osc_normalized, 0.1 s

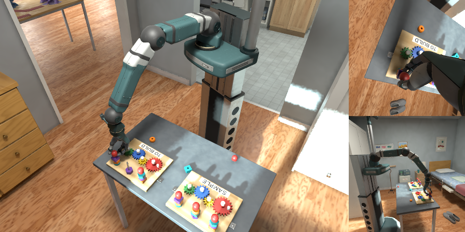R 668 69 104, 60 -4 -80, -80 5 -60, 28, tips 15 25 125, 21 68 126, 4 68 126. Base. Camera 852 863 1020, -42 -61 -67, -82 57 -2

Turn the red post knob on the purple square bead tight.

[-0.002, 0.003, -0.003, 0.000, 0.000, -0.148, 0.74, 0.000, 0.000, 0.000, 0.000, 0.000, 0.000, 0.000, 0.000, 0.000, 0.000, 0.000, 0.000]
